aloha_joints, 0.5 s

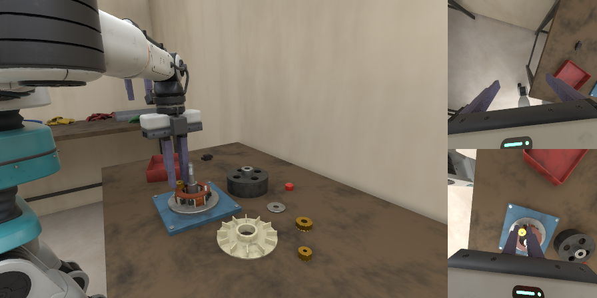R joints 76 96 -80 133 89 -87 -38, 286 -387 63, -1 0 -100, 96 -26 -1, 21. L joints 124 16 -113 76 125 -88 53, 500 80 240, 0 0 -100, 0 -100 0, 128. Torso joints 349. Base. Camera -35 -801 292, 74 61 -29, 63 -78 -5
[2.171, 0.279, -1.965, 1.325, 2.177, -1.534, 0.919, 1.00, 1.333, 1.679, -1.390, 2.324, 1.555, -1.519, -0.658, 0.16, 0.349, 0.000, 0.000, 0.000]

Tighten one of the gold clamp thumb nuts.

[2.173, 0.278, -1.964, 1.323, 2.178, -1.536, 0.918, 1.00, 1.340, 1.685, -1.393, 2.332, 1.556, -1.522, -0.980, 0.28, 0.347, 0.000, 0.000, 0.000]
